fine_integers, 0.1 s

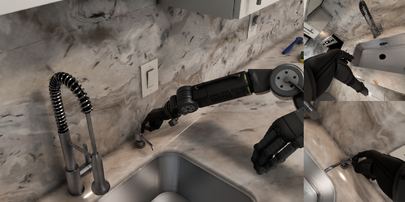R 618 -553 69, 10 -5 -99, 85 -51 11, 0, tips 28 66 80, 25 80 105, 4 34 54, -8 31 49, -18 32 45. L 410 -50 396, 0 0 -100, -100 0 0, 81, tips 13 10 103, 18 -89 104, 3 -90 105, -11 -90 102, -24 -88 86. Camera 634 330 760, -1 -85 -53, -100 3 -3
61838,-55344,6903,26485,15056,925,0,2777,6588,7956,2531,7980,10543,424,3359,5402,-811,3134,4925,-1830,3166,4543,40969,-5040,39593,22210,-22210,-68,8060,1265,1033,10331,1774,-8902,10426,332,-8952,10525,-1055,-9013,10209,-2366,-8787,8574

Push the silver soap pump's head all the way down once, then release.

60094,-54386,10496,26617,15177,682,0,2808,6562,8028,2417,7316,10629,427,3361,5393,-828,3130,4949,-1803,3141,4597,40828,-5029,39634,22211,-22216,-53,8060,1265,1033,10330,1774,-8903,10426,332,-8952,10525,-1055,-9013,10209,-2366,-8787,8574
